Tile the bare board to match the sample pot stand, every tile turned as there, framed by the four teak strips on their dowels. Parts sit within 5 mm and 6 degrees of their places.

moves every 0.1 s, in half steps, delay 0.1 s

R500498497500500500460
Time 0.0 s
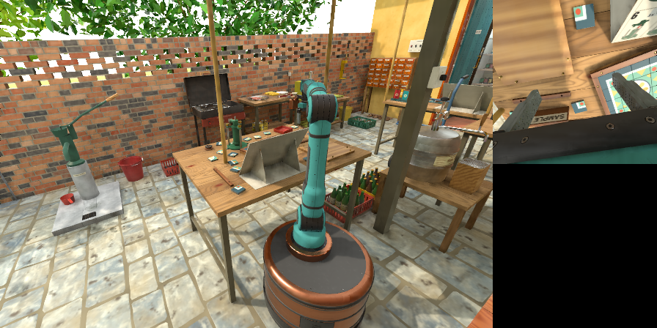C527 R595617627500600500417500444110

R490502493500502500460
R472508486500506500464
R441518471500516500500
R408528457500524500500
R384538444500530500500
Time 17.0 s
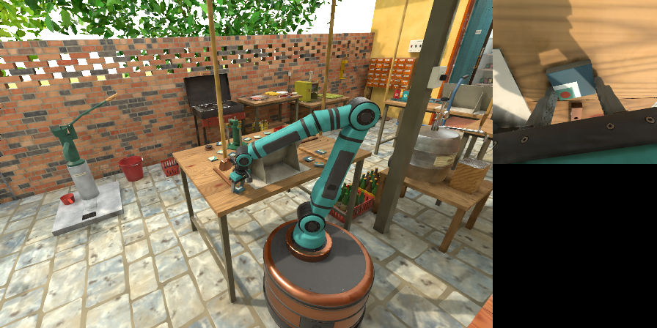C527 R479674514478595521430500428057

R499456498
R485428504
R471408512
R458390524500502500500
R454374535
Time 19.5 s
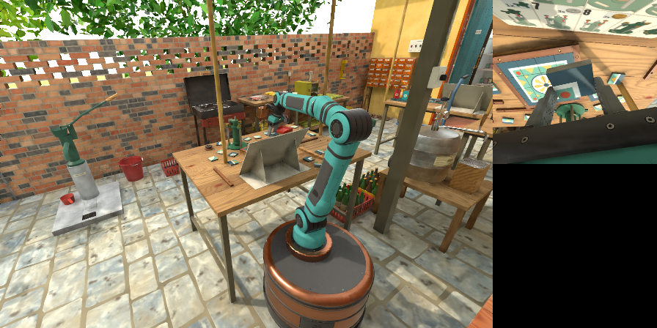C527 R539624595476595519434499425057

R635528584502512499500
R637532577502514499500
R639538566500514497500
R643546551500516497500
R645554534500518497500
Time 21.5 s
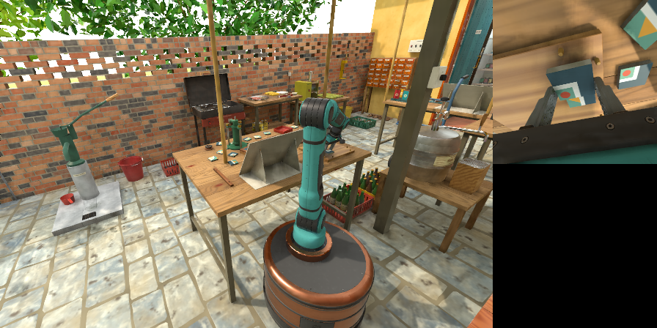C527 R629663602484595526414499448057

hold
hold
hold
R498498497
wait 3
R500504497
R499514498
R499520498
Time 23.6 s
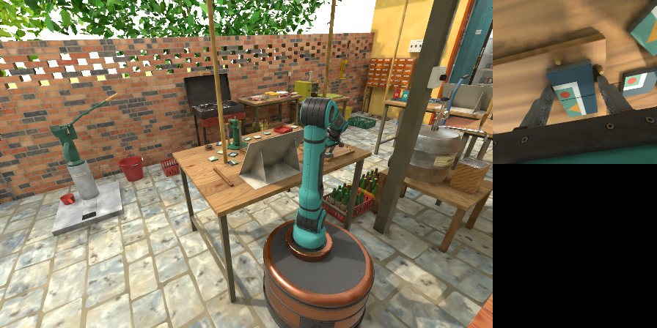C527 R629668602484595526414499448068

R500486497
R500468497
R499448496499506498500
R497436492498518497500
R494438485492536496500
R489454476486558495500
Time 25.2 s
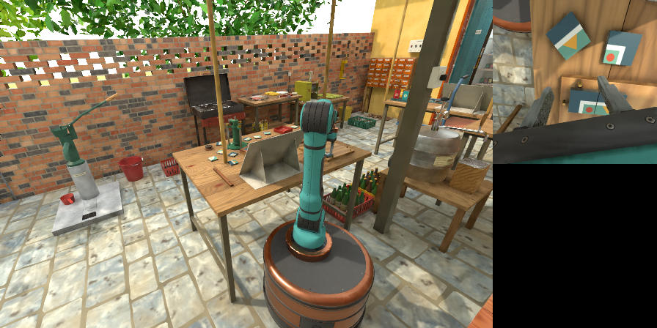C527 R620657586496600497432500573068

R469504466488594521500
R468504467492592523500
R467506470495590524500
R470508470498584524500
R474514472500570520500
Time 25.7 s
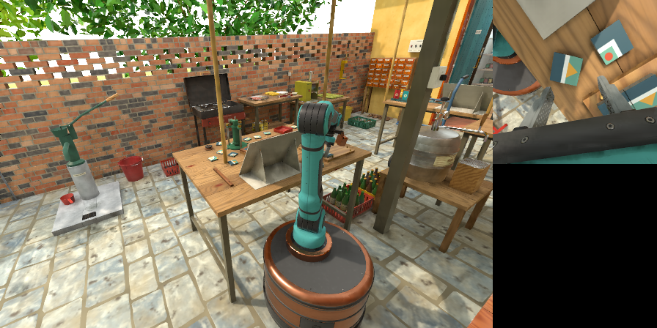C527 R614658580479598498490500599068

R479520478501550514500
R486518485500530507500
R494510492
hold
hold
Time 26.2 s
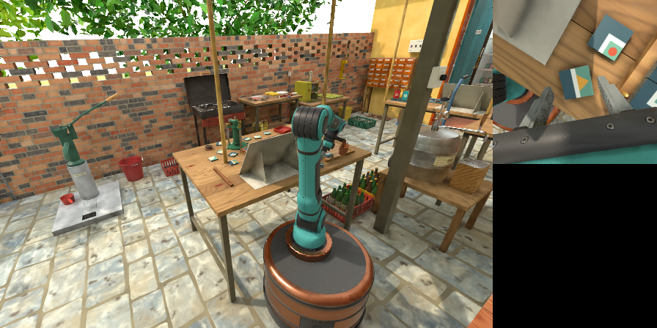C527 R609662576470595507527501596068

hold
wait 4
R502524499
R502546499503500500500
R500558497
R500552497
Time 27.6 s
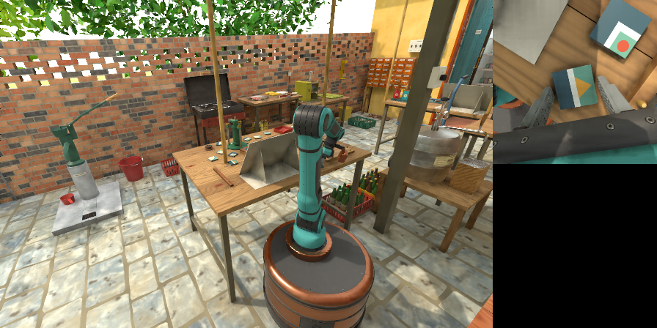C527 R609674575470595508526500596068

R502498499500500500480
R502498499
hold
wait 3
R500478497
R502458499
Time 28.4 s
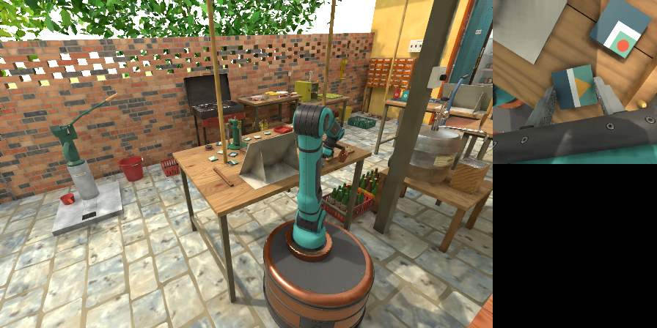C527 R610674576470595508526500596057

R505428504500498500500
R513414510500492500500
R529422526500478500500
R548444544500464500500
R573470568500448500500
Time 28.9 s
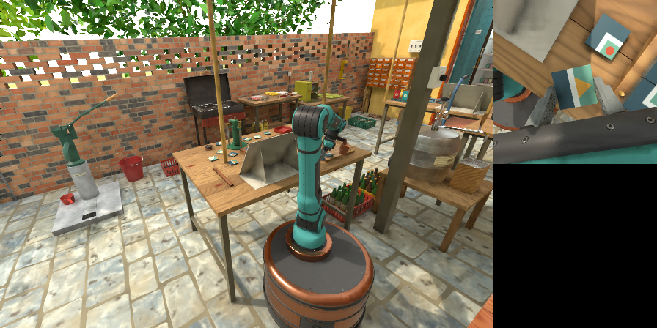C527 R612660577470595507522500598057

R592486586498434501500
R603496598498426501500
R606502598500424500500
R597510590501432502500
R583518575503444500500
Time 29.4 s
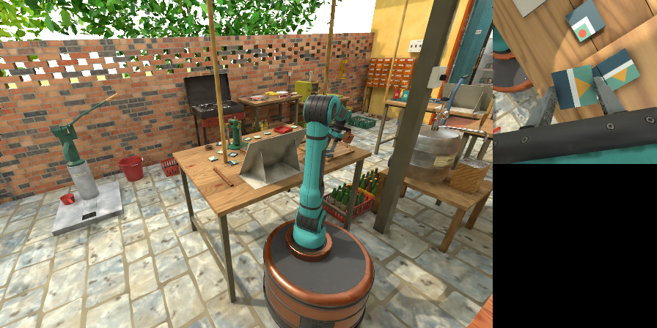C527 R633657598471595490468501595057

R558526554502464499500
R536530531502482499500
R515520514
R505510504500498500500
hold
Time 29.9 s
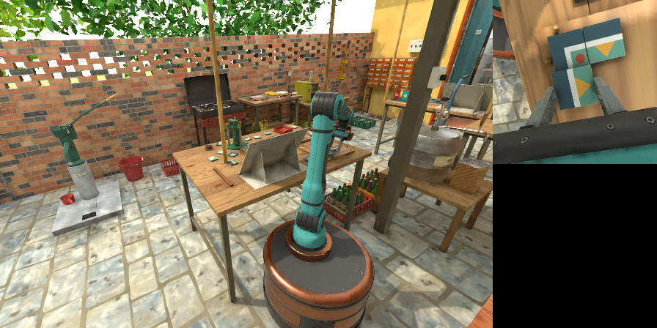C527 R643662608473595484449500586057

hold
hold
R500496497
hold
hold
R499496496
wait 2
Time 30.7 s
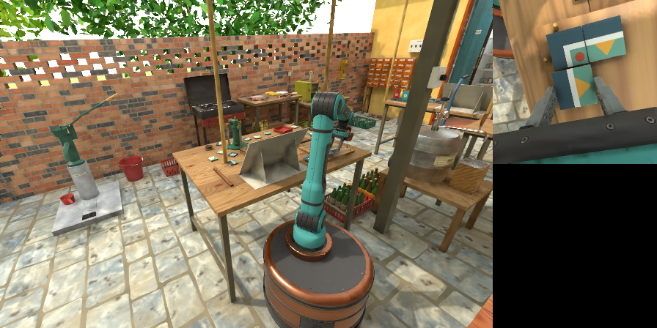C527 R643663608473595484448500586057

R499496498
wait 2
R500506497
R500516497
R500522497
R499522498
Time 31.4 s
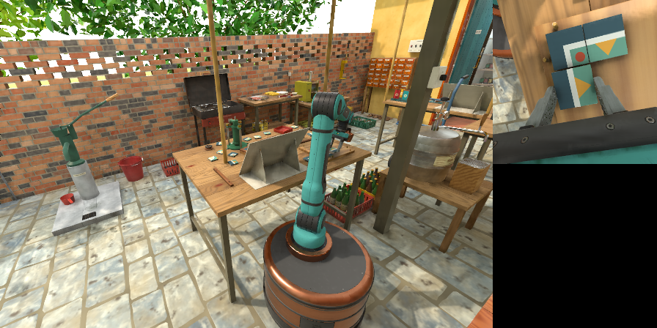C527 R643665608473595484448500586057

R498518497502500499500
R498514497
hold
hold
R499498498
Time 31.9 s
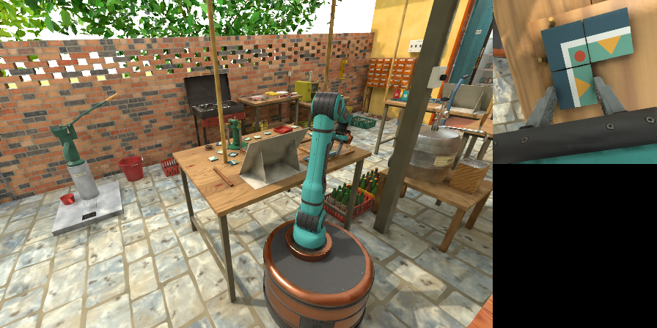C527 R643668608474595484448500586057

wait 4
R499498498
hold
hold
R499498498500500500511
hold
hold
R500498497
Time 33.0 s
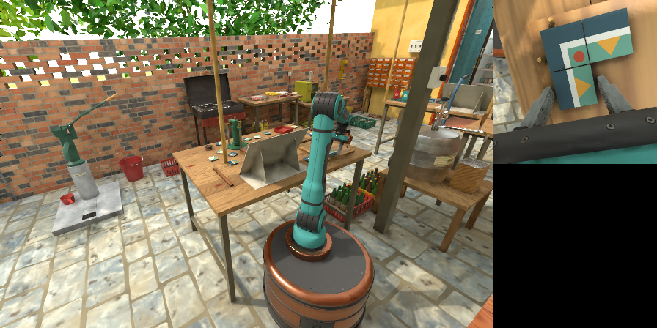C527 R643668608473595484448500586068

R500488497
R500472497
R492462499500492500500
R476462501500480500500
R449472508500458500500
R421480511500436500500
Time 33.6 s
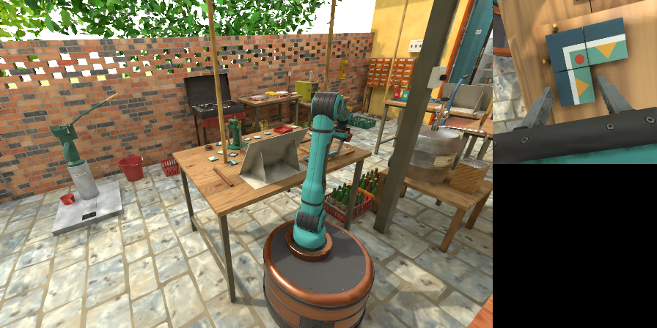C527 R641663608474595483444500583068

R399486518500418500500
R389488518500408500500
R384488519501402502500
R383490517501402502500
R382492516501402502500
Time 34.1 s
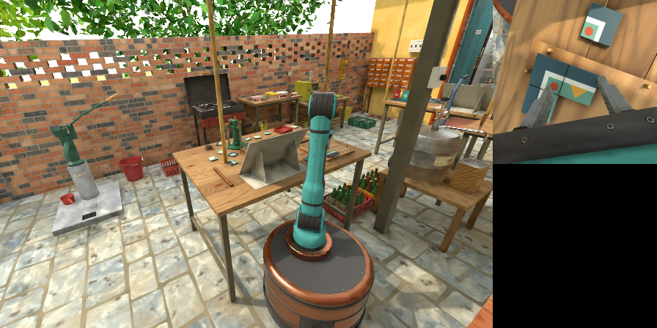C527 R618660612491595470405501530068

R382494516500402500500
R384494514498402501500
R382494513500402503500
R381494511500402503500
R380496510501402502500
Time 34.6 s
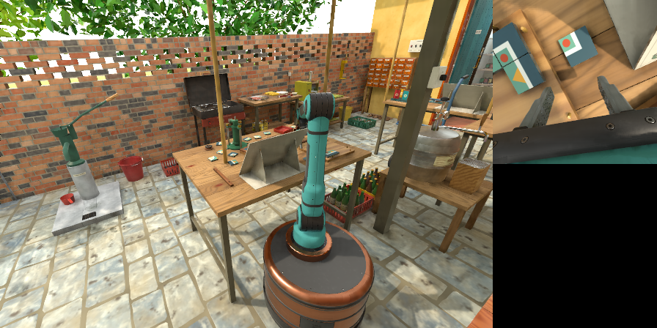C527 R595659615512595471407500464068

R379496508501402502500
R376498505501402502500
R375496503501402502500
R374498502501402502500
R373498500500402503500
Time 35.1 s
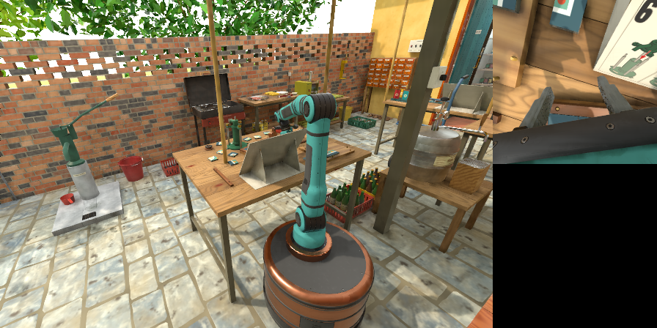C527 R566659617530595489464500407068

R373500497500402503500
R371500494500400503500
R368500491501400502500
R366502488501402502500
R366502485501402502500
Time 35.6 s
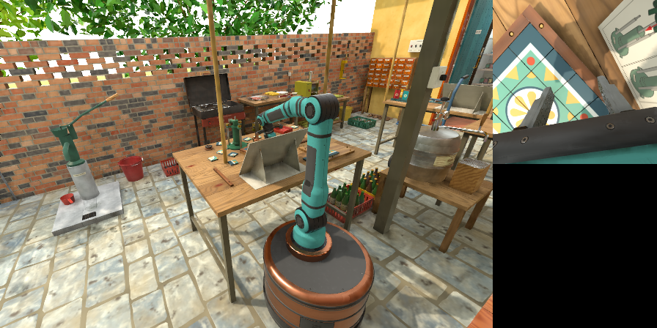C527 R538659616529595512538500407068

R364504479498402501500
R364504474498400501500
R362504468500400503500
R361504464500400503500
R360504460500402503500
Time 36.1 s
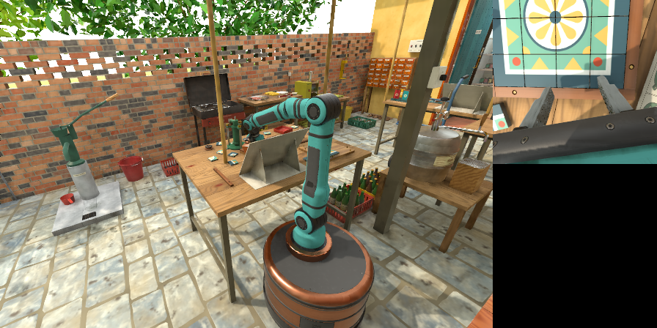C527 R508660611514595528591499458068

R358506456500402503500
R360506452500404503500
R366506450500406503500
R385504453500420503500
R414504465500440503500
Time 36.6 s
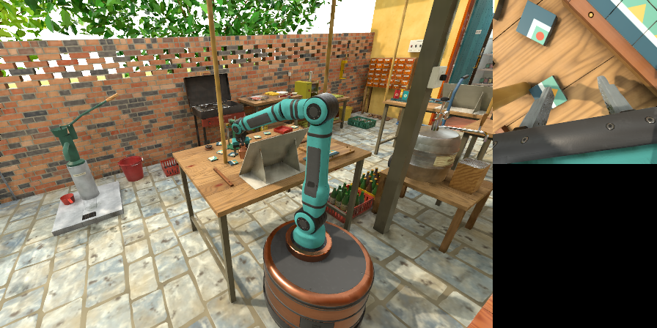C527 R478662601492595530596499529068

R446500478500462503500
hold
R492498496
hold
hold
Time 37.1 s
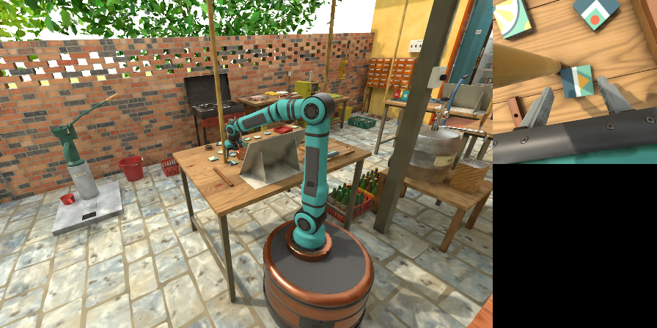C527 R468662597485595527587500550068

hold
hold
R503498500
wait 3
R503504500500506500500
R502514503498510501500
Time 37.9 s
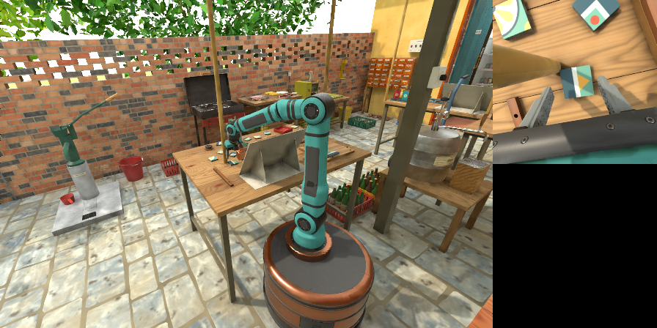C527 R469662597485595527587500550068

R502528503498510501500
R501540502
R502544499
R502542499
R502532499
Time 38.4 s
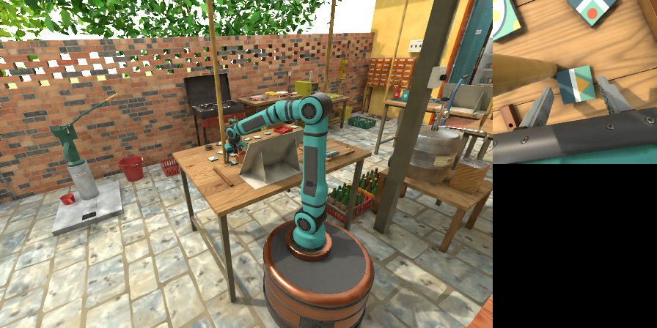C527 R469670597486595527589501545068

R503522498
hold
R502502499
hold
R500498500500500500480
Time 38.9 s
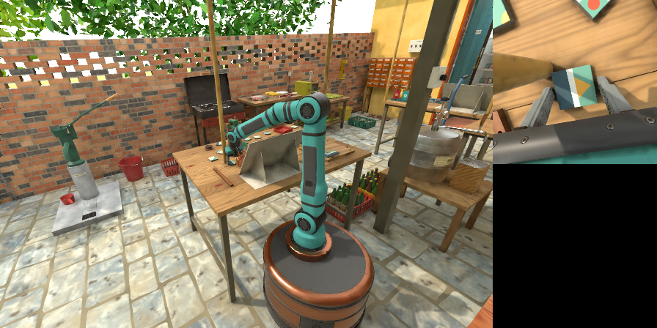C527 R469674597486595527589501545068

hold
hold
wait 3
R502482499
R504466499500502500500
R514448502500510500500
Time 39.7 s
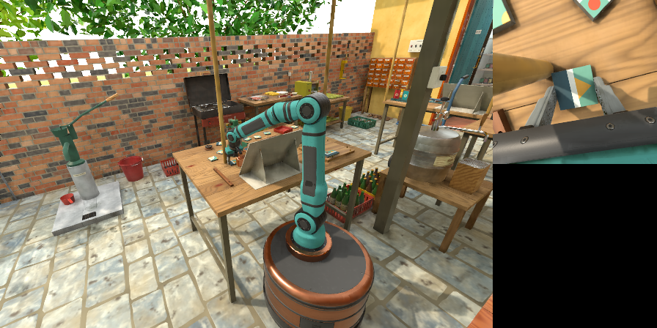C527 R469673597486595527589501545057

R529438506500522500500
R557422510500546500500
R585410514502568499500
R610406518502586499500
R624410520502594499500
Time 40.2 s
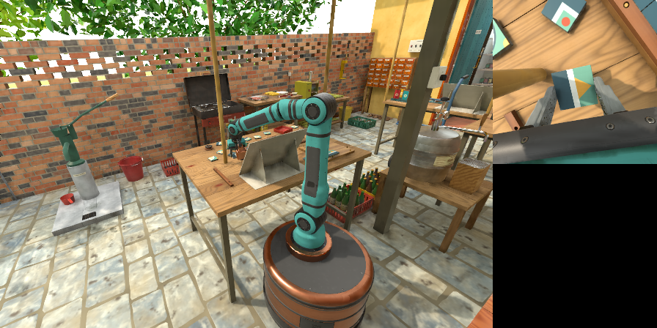C527 R479658599494595530599501517057

R632424516500598500500
R636438516499600498500
R641456515500600497500
R641468515500600497500
R645482514500600497500
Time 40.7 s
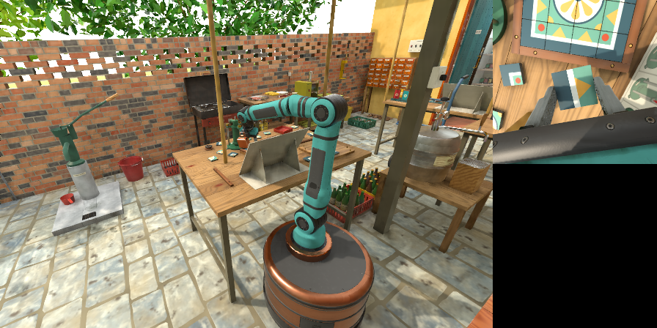C527 R508644604516595525584501446057

R646490516500600497500
R649496516500600497500
R649498516500600497500
R649500516499598498500
R646502516500598500500
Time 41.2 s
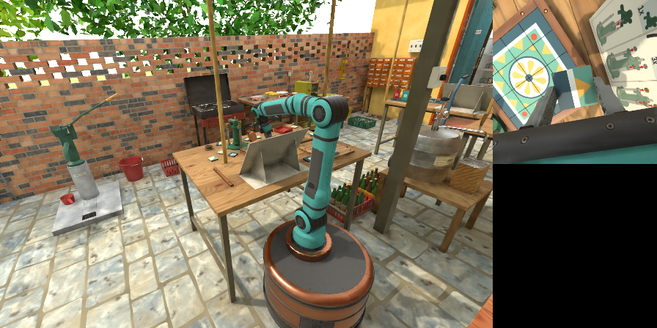C527 R540642608529595507524500403057

R646506516500598497500
R645508514500600497500
R647512513500600497500
R646516511499600498500
R645520507499598498500
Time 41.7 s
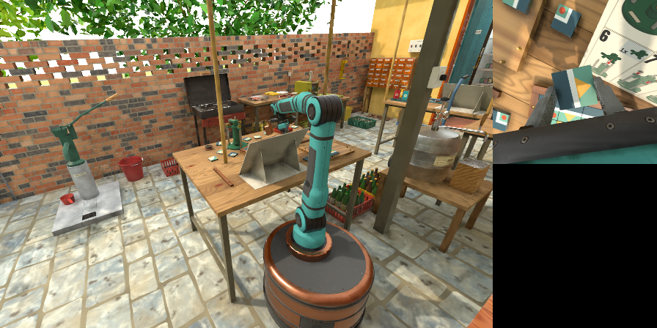C527 R571644612526595485451500413057

R642522506499598498500
R641524505500598497500
R641526505500598497500
R641528502500598497500
R641530502499598498500
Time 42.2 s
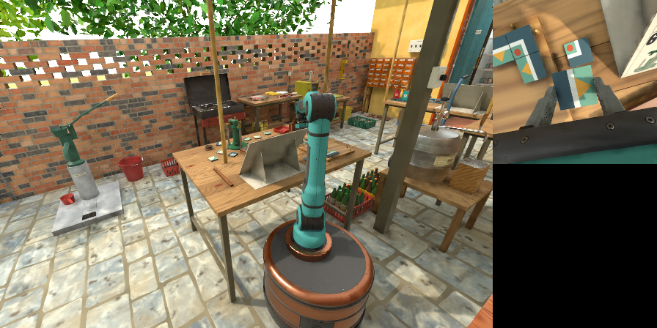C527 R602649614509595471405500470057

R640530503499598498500
R640532503500598500500
R640532503502598499500
R640534500500598497500
R636534501500596497500
